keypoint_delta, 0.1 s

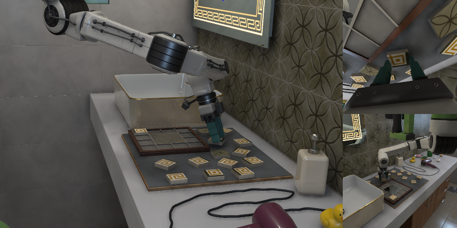R 175 505 1522, 32 94 -12, 34 0 94, 49. Base. Camera 1349, 1 27 96, 100 -3 0

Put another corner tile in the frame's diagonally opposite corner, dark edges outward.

R499486501493501503499501479
